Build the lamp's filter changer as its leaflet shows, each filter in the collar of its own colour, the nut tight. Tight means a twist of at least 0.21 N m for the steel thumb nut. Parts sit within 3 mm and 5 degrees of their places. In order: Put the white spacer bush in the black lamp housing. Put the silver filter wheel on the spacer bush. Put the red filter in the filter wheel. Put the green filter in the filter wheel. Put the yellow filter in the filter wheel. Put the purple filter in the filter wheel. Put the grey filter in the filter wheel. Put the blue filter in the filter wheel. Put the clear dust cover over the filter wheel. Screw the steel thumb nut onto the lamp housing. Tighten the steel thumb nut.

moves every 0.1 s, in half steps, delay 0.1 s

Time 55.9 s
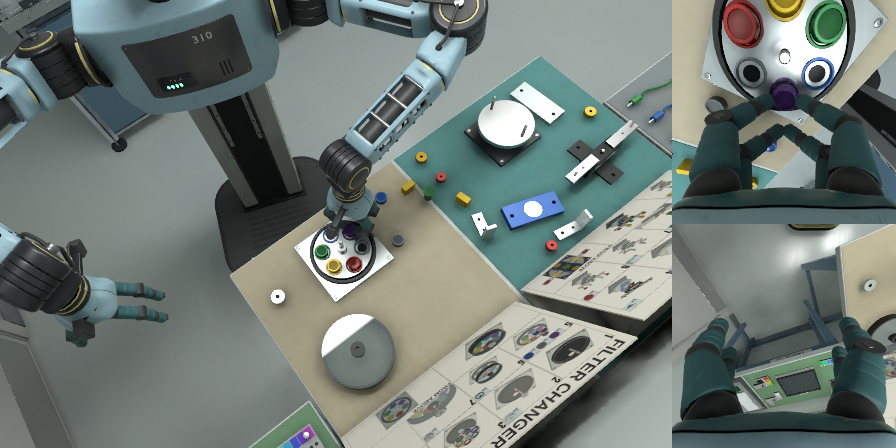C565 R394690297500600500596500527112t519434631i519566631m481566631r481434631e334646344 L486737357500600501409499542020t519519630i519483631m481494628r481506628e535662412

Lt500501500i500499500m500499500r500501500
Lt500503500i500497500m500497500r500503500
L498500504t500505500i500495500m500495500r500505500
Lt500506500i500495500m500488502r500512502
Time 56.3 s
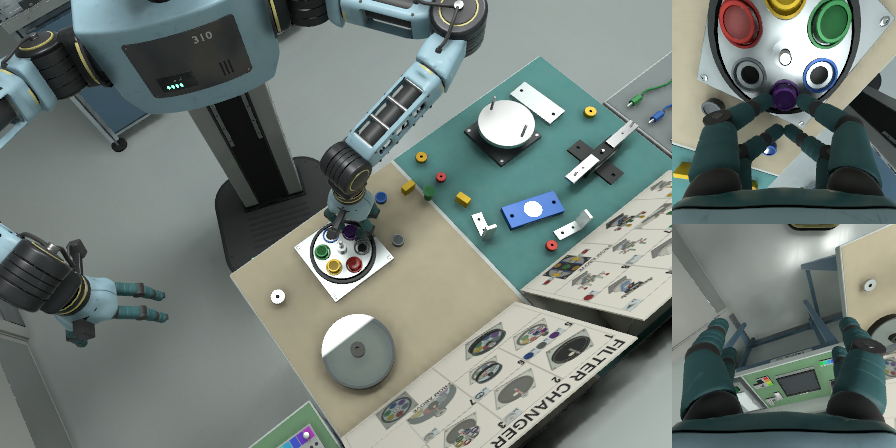C565 R394690297500600500596500527112t519434631i519566631m481566631r481434631e334646344 L486738357500600501409499542025t519521631i519480631m481492628r481508628e535662412

Lt500503500m500487503r500513503
Lt500500501m500489503r500511503
Lm500493502r500507502
L503490499498502499500t500499500m500496501r500504501
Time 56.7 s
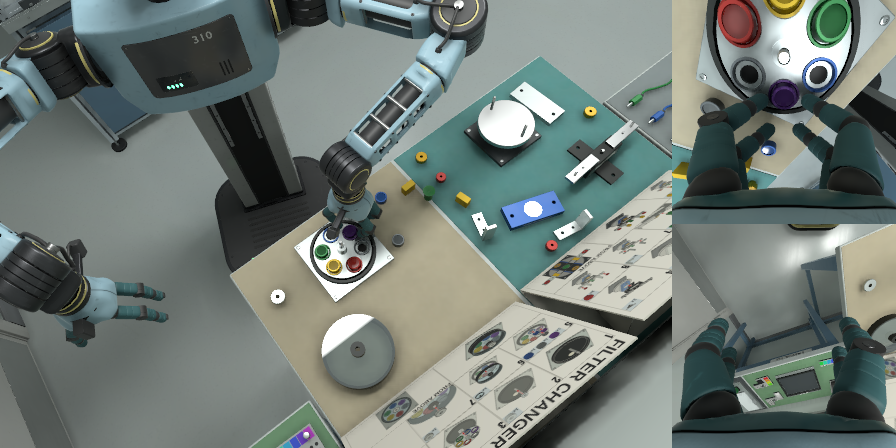C565 R394690297500600500596500527112t519434631i519566631m481566631r481434631e334646344 L486738357500600500409499542033t519525631i519476631m481480630r481520630e535662412

L510476498498506499500
L529468494500520500500m500498500r500502500
L555470491500540500500
L581480484500558500500
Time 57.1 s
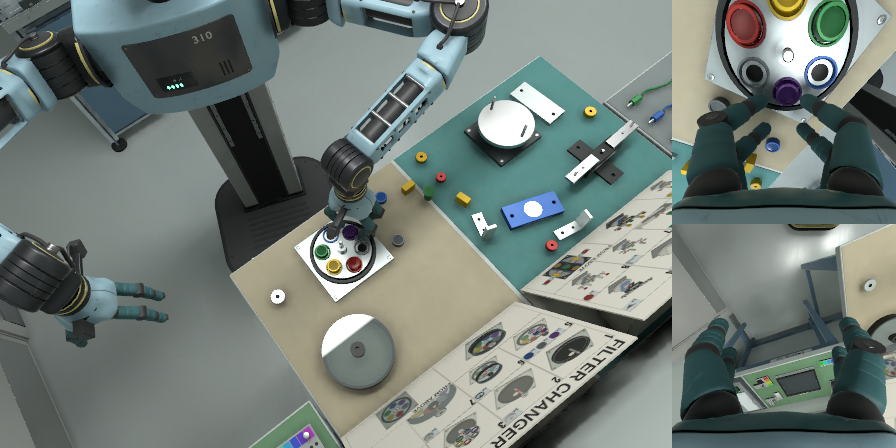C565 R394690297500600500596500527112t519434631i519566631m481566631r481434631e334646344 L489734356500600500412500547033t519524631i519476631m481477631r481523631e536661415

L598492481500568500500
L601504480501568498500
L592514480501564498500
L570520485499554497500
